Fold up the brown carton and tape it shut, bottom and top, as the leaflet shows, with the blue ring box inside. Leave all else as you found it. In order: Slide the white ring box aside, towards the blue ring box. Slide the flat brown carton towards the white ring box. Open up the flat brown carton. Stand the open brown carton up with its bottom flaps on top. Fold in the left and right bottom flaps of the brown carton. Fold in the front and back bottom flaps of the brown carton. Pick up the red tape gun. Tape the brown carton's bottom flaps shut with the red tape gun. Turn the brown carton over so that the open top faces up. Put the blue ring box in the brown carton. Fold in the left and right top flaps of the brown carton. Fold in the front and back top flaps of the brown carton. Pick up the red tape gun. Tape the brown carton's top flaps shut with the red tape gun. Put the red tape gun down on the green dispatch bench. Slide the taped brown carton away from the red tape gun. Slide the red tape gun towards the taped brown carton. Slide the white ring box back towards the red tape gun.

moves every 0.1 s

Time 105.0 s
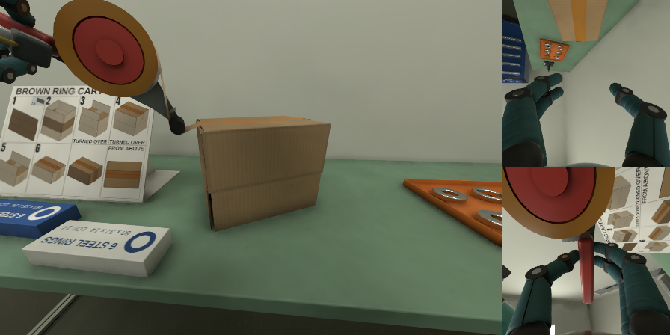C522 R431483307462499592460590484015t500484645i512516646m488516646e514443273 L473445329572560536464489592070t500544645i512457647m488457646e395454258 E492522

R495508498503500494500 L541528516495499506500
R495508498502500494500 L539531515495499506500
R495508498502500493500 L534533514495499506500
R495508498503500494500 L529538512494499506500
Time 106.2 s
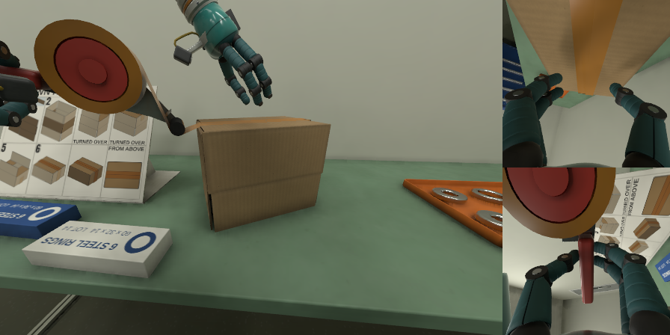C522 R425495305461500592483598493015t500484645i512516646m488516646e505449267 L501500341553584513463508593070t500544645i512457647m488457646e425466274 E492522

R497508498503500494500 L503537501
R497505499 L502523500
R499501500
L500510500
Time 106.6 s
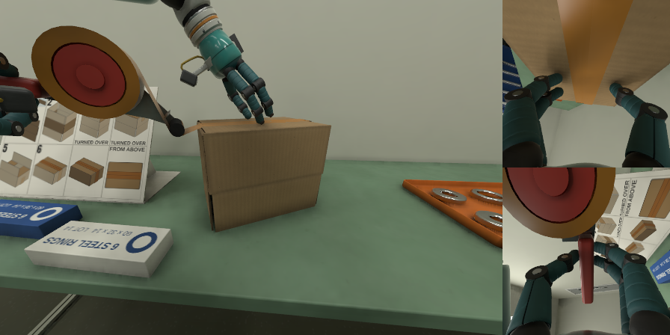C522 R425498305461499592487599495015t500484645i512516646m488516646e504450266 L502506341553584514463507593069t500544645i512457646m488457646e426471275 E492522

Lt500500501
hold
hold
R507502504500502500500 Lt500501501
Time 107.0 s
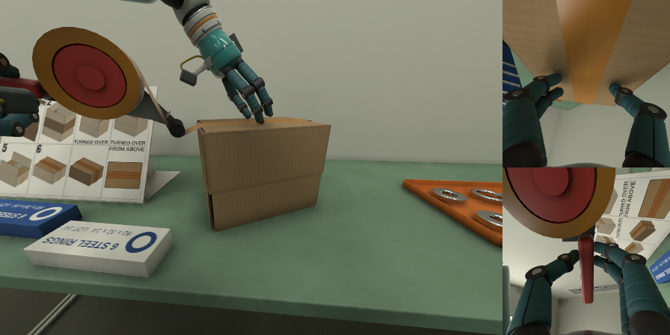C522 R425498305462499592487599495015t500484645i512516646m488516646e504451266 L501506341553584515463507593069t500543645i512457646m488457646e426471275 E492522

R514506506500503500500 Lt500502501
R514506507
R512502506
R511500505 Lt500502501
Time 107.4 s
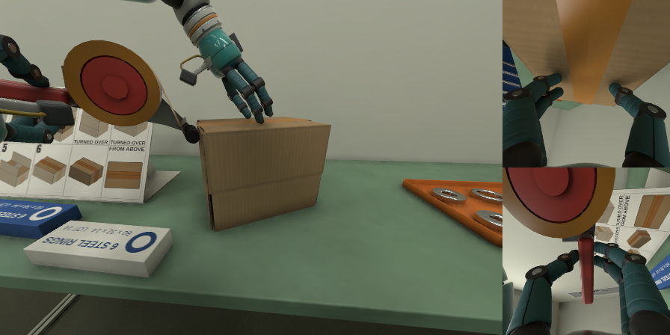C522 R431500307464500593486599495015t500484645i512517646m488516646e506451269 L501506341552584515463507593069t500543645i512457646m488457646e426470275 E492522

R509500504501500498500
R506500505t500529484i500472486m500474486 Lt500503501
R504499504501501498500
R503499503 Lt500503501
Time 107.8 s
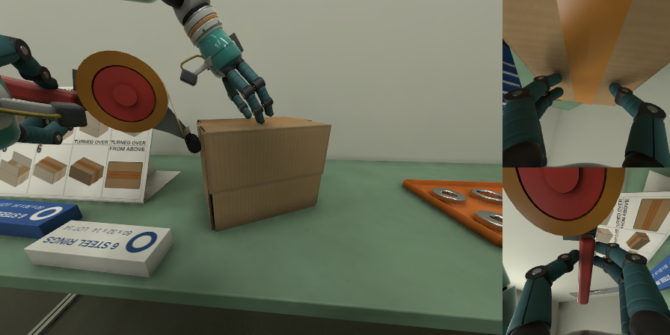C522 R432501308463500593486599495015t500484645i512517647m488515646e507451270 L502506341553584515463507593069t500543645i512457647m488457646e426470275 E492522

hold
hold
R502500502e506509508 Lt500503501
Re513521517
Re516527519 Lt500503501
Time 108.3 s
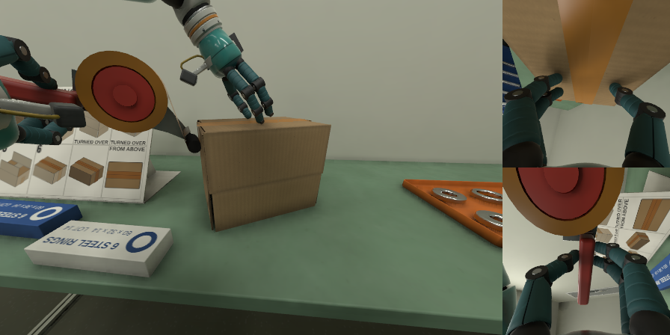C522 R432501308464500593486599495015t500484645i512517647m488515646e510455274 L502506341552584515463506593069t500544646i512457647m488457646e426470275 E492522

R502500503e516530517
Re515532515
R502500502501500498500e514533512
Re514534510
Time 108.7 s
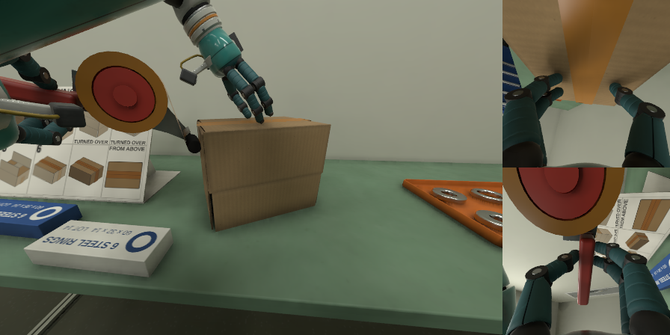C522 R432501308464500593486599494015t500484645i512517647m488515646e517469280 L502505341552584515463506593069t500544646i512458647m488457646e425470275 E492522

R501500502e512535506 Lt500503500i500499500
Re511536503
R502502502502501497500e508528501
R503507503502501495500i500471485m500475487
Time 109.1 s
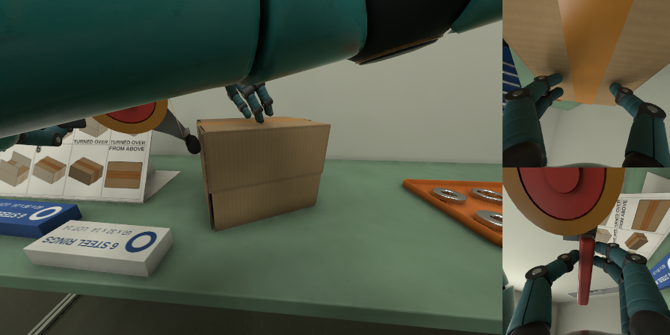C522 R433501308464500593487599495015t500484645i512518647m488515646e521484282 L502505341552584515463506593069t500544646i512458646m488457646e425470275 E492522

R492507499
R473502491501501498500
R461495485500500501500 Li500498501
R462493485499500503500
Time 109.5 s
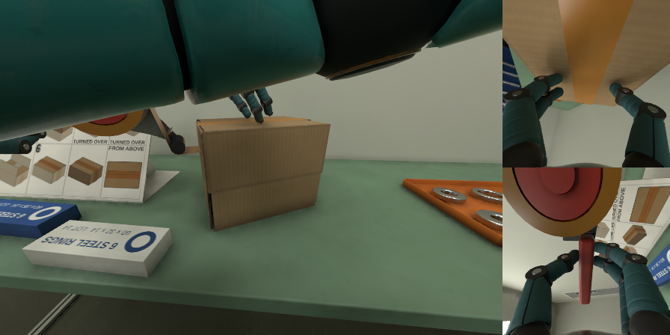C522 R423502304465500594487599496015t500484645i512517646m488515646e512486275 L501505341552584515463506593070t500544645i512458646m488457646e425470275 E492522

R467492487499500504500
R469491487499499504500
R476493490499499503500 L499499499500500500500
R489497496 L496478498503500497500
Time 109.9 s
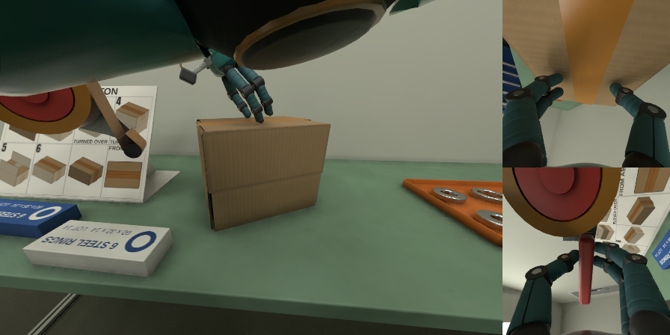C522 R410499299465500594481598493015t500484645i512517646m488515646e501486265 L501505341552584515463506593071t500545646i512458647m488457646e425470275 E492522

R498498500 L494457497505500495500t500501500
L493447496507500495500t500498500i500500499
L494450496507500494500
L494451497506501494500e490487495
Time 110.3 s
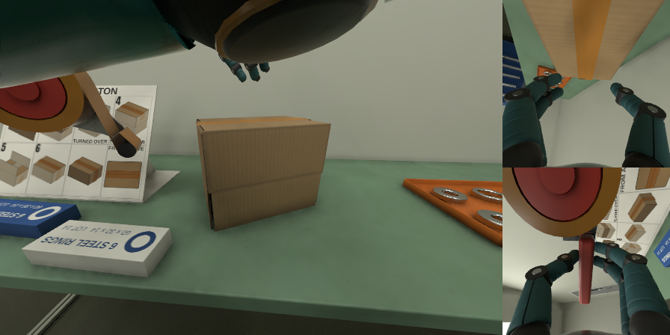C522 R409498299465499594480598493015t500484645i512517646m488515646e501485264 L499484340559578524463500593071t500545646i512457647m488457646e418463272 E492522

L491453496506501495500e490488494
L488455495507500495500
L483458493507500494500
L478464491505500494500
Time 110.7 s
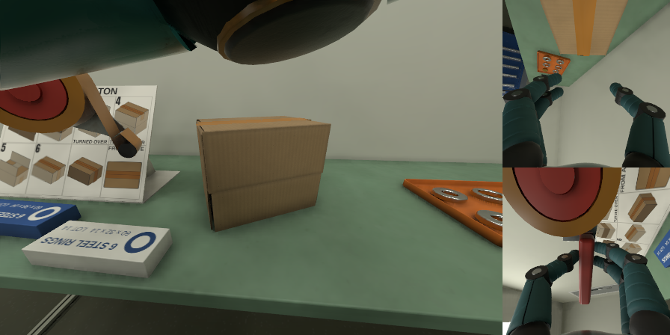C522 R409498299465499594480598493015t500484645i512517646m488515646e501485264 L493464337565570531463493593070t500545646i512457646m488457646e412457269 E492522

L471467489505501495500
L465471487505501495500
R505490502500500499500 L462474485504501495500
R514471505500500500500 L460474484504501495500
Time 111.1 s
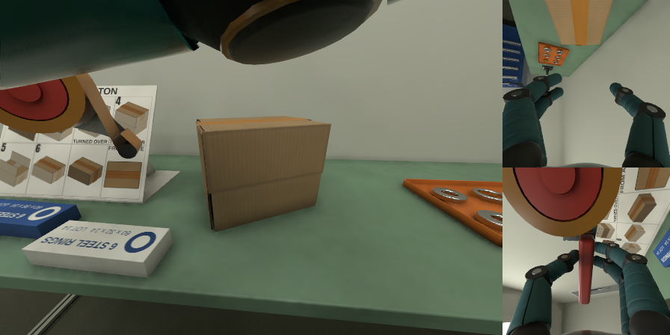C522 R410498299465500594480598493015t500484645i512517646m488515646e502485265 L481451332569563535463489592070t500545646i512457646m488457646e400455262 E492522

R522458508499500502500 L460475484505501494500
R524456509498500505500 L461476485505502494500
R524456509498500506500 L460476485504502495500
R525457510497500507500 L459475484504501495500
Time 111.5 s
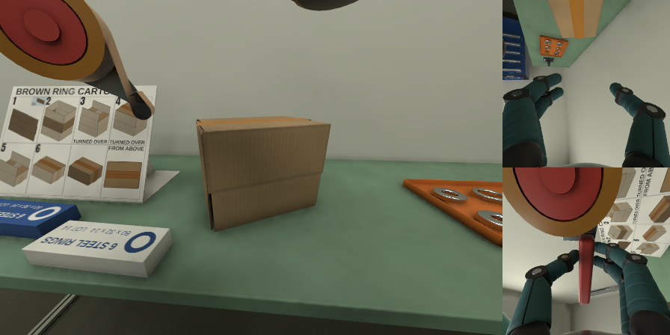C522 R420478303464500593473596490015t500484645i512517646m488515646e511476275 L461438324575553538464485592070t500545646i512457646m488457646e389456252 E492522

R530465512497500507500 L460474484505501495500
R538478515498500507500 L461475484505501495500
R546487519497501508500 L460475484504501495500
R548490520497501508500e544503521 L460475485504501495500
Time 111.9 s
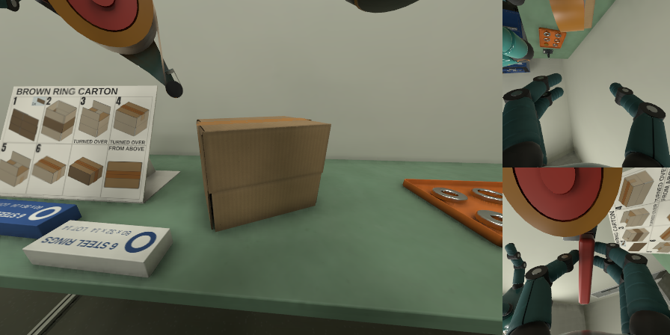C522 R437466309465501594461591485015t500484645i512517646m488515646e525474285 L443426317580544541464481591070t500545646i512457646m488457646e381455244 E492522

R547490519497500508500e545503518 L469480488504501496500
R546490519497500508500e546505515 L485491494
R546491519497500507500e546506512
R547490519498500507500e547506509
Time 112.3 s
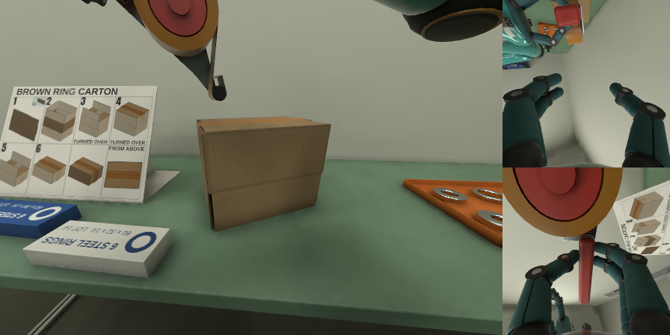C522 R458462318464501593450584480015t500484645i512517646m488515646e546477292 L435421314582540542464479591070t500545646i512457646m488457646e379454241 E492522

R547491519498501508500t500529485m500476488e547507506
R547491519497501508500e548507502
R546489518496500509500e547507499
R546486518495500512500e546507496
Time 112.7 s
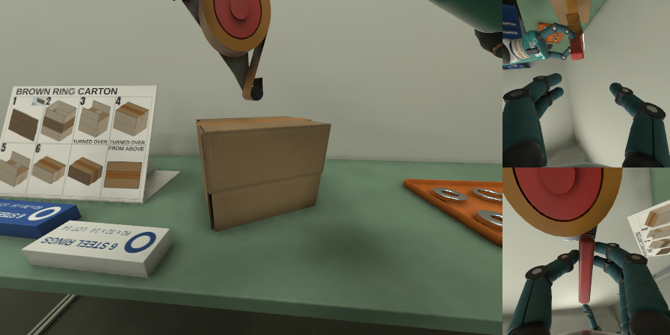C522 R478458326464501593439575476015t500483645i512517646m488515646e567480293 L435421314582540542464479591070t500545646i512457646m488457646e379454241 E492522

R546487519495500514500e544509493
R545486518495500515500e543509490
R546489518494501515500e542509488
R546490518495501515500
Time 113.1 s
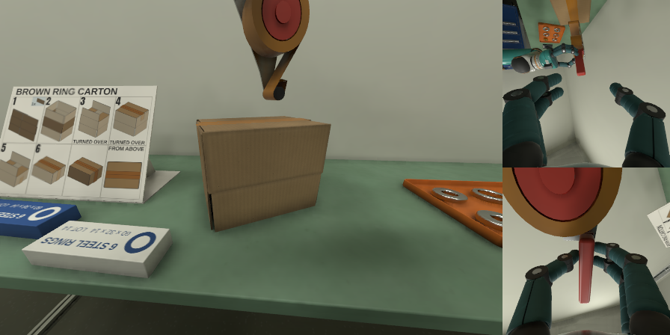C522 R499452334464501593423556470015t500483645i512517646m488515646e586484289 L435421314582540542464479591070t500545646i512457646m488457646e379454241 E492522

R547491519495500515500 L500500500
R548492519494500515500
R547494519494500514500
R547495519495500514500
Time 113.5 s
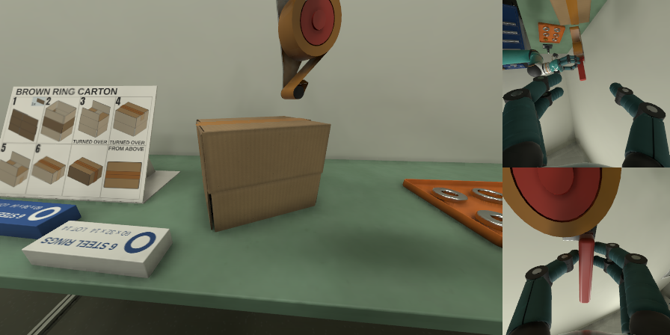C522 R520449343464502593413534465015t500483645i512517646m488515646e603488280 L435421314582540542464479591070t500545646i512457646m488457646e379454241 E492522

R547497519495500515500
R547500518494500516500
R547502518494500516500
R546504518494501516500e519514479
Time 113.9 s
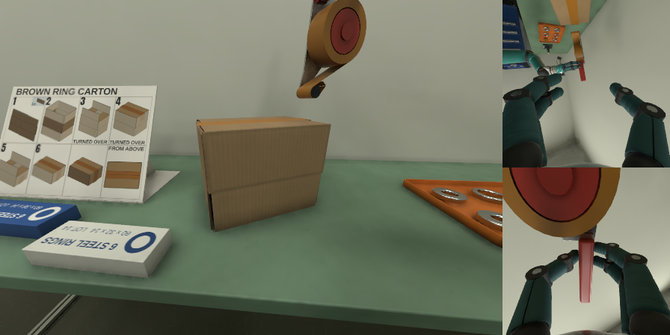C522 R541449351463502593408509463015t500483645i512516646m488515646e616492270 L435421314582540542464479591070t500545646i512457646m488457646e379454241 E492522

R544507518494501516500e514515481
R543511518494500516500e513513481
R541512516494500516500
R539515515494500516500
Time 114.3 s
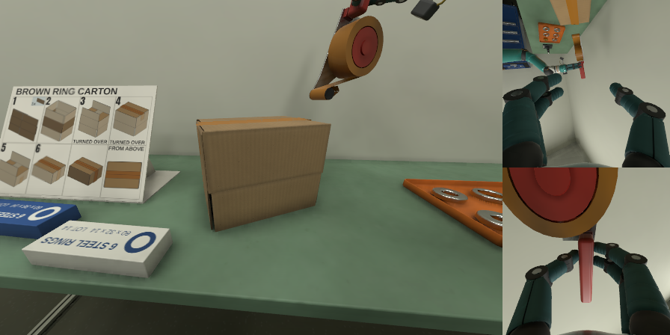C522 R560454359463502593409482464015t500483645i512516646m488515646e622498261 L435421314582540542464479591070t500545646i512457646m488457646e379454241 E492522

R534520513495500515500
R528530512495501514500
R522538510495501513500
R518542508495500513500e497526485
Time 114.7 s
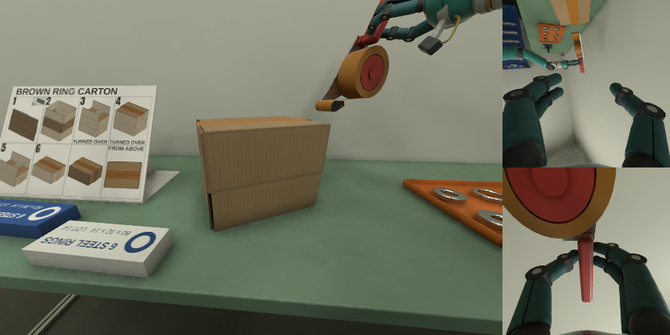C522 R572464363463501593414463466015t500483645i512516646m488515646e624506254 L435421314582540542464479591070t500545646i512457646m488457646e379454241 E492522

R516544507495500513500e496526485
R516546506495500513500t500530484i500474487e497523485
R512535505497500510500
R506515502
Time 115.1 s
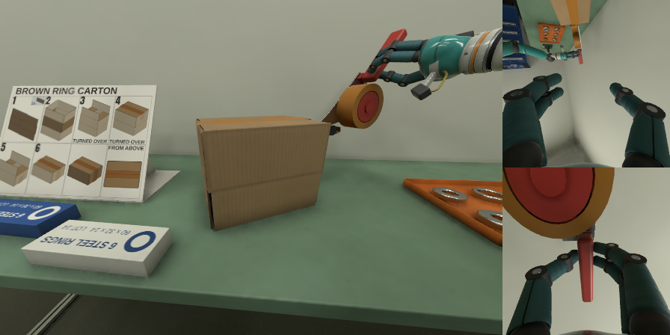C522 R580485367463501593423444469015t500483645i512515645m488515646e623515248 L435421314582540542464479591070t500545646i512457646m488457646e379454241 E492522

hold
hold
R499499500499500501500
hold
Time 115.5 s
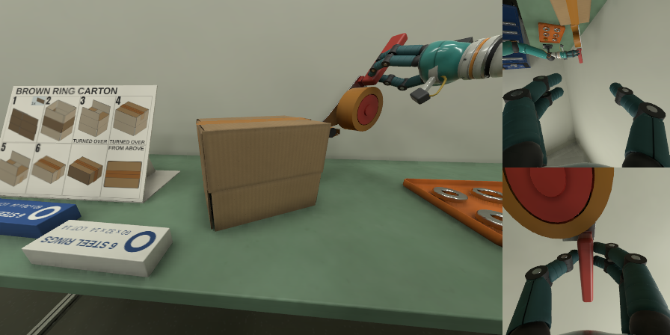C522 R580486367462501593424443470015t500483645i512515645m488515646e623515248 L435421314582540542464479591070t500545646i512457646m488457646e379454241 E492522

R500499500
hold
hold
R500500499 L500501500
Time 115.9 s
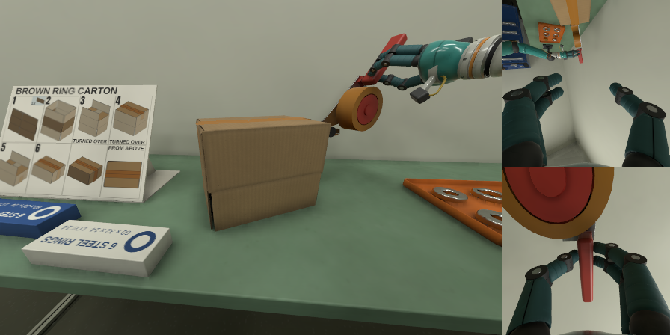C522 R580486367462501593424442470015t500483645i512515645m488515646e623515248 L435421314582540542464479591070t500545646i512457646m488457646e379454241 E492522

hold
L499501500
hold
hold
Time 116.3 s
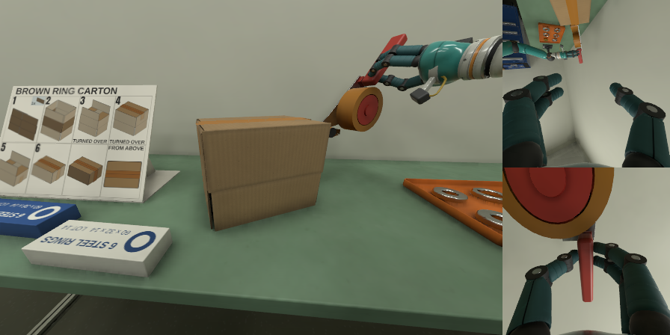C522 R580486367462501593424443470015t500483645i512515645m488515646e623515248 L435421314582540542464479591070t500545646i512457646m488457646e379454241 E492522

R509484502
R518470505
R522463507
R520469507
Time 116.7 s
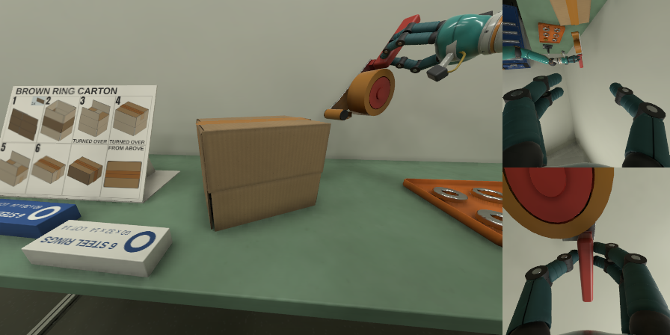C522 R586476369462501593424442470015t500483645i512515645m488515646e627506250 L435421314582540542464479591070t500545646i512457646m488457646e379454241 E492522

R512479504
R504492501t500531483 L500500500
hold
hold
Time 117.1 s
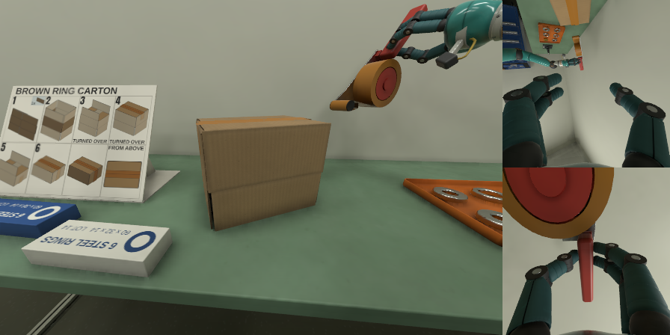C522 R590471370462501593424443470015t500483645i512515645m488515646e628502251 L435421314582540542464479591070t500545646i512457646m488457646e379454241 E492522

hold
R500499500
R500498502500501501500
R501497504500502501500e499496502
R502497507500503501500e501492503
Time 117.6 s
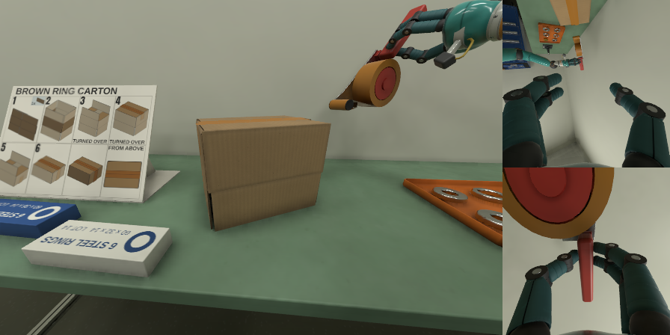C522 R590471371464501593424442471015t500483645i512515645m488515646e628502251 L435421314582540542464479591070t500545646i512457646m488457646e379454241 E492522

R503497509500504501500e501490504
R503501511499505501500e501488505
R503495512500505501500e503483505
R502496512499504501500e503479506
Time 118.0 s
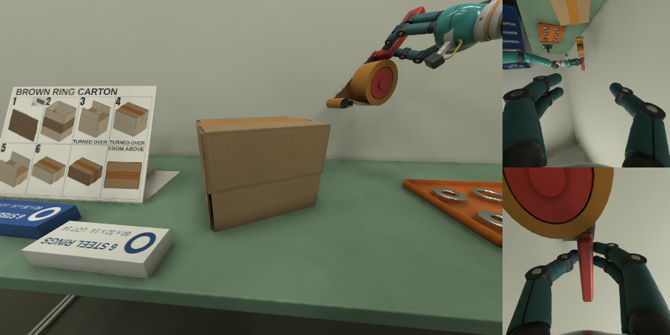C522 R591470376470500595423441476015t500483645i512515645m488515646e628496253 L435421314582540542464479591070t500545646i512457646m488457646e379454241 E492522

R501498511e504477505
R499493508500501502500e504473503
R498497507499501502500e503474503
R497496506499500501500e503473502
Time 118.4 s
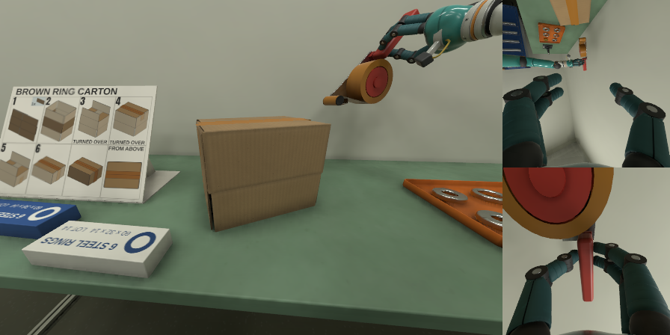C522 R591469380472501596423440478015t500483645i512515645m488515646e630485255 L435421314582540542464479591070t500545646i512457646m488457646e379454241 E492522

R496499505498499501500e502474502
R496498504499498502500e501474502
R495497503500497501500e500475501
R494500502499497501500e499478502
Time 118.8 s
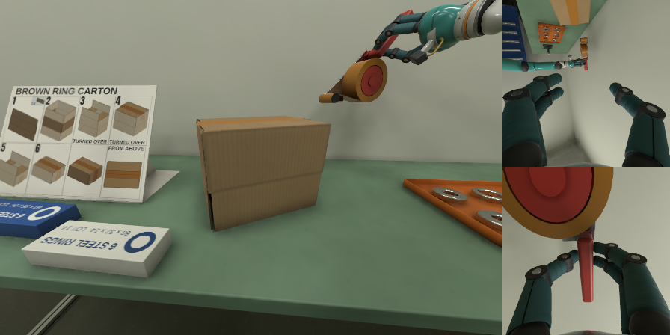C522 R588469382469503595425438477015t500483645i512515645m488515646e630474256 L435421314582540542464479591070t500545646i512457646m488457646e379454241 E492522

R494500502499497501500e498479502
R493502502499496501500e497481503
R492502501499494502500
R490506501499493502500
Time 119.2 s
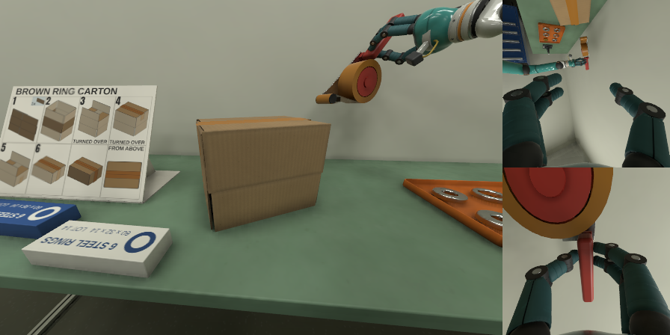C522 R585469383463503593427437473015t500483645i512515645m488515646e629466258 L435421314582540542464479591070t500545646i512457646m488457646e379454241 E492522

R490507500499493501500e497499504
R490509499499493501500
R489512499498492501500
R490515499498493502500e497512505
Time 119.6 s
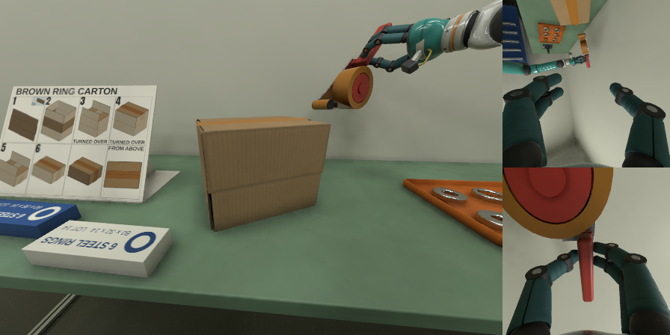C522 R580475383452505588431436466015t500483645i512515645m488515646e628466260 L435421314582540542464479591070t500545646i512457646m488457646e379454241 E492522

R492514498499493502500e499519502
R493518497499493501500e498521503
R495519497499493501500i500475488e498521503
R497515497499494501500e498519501
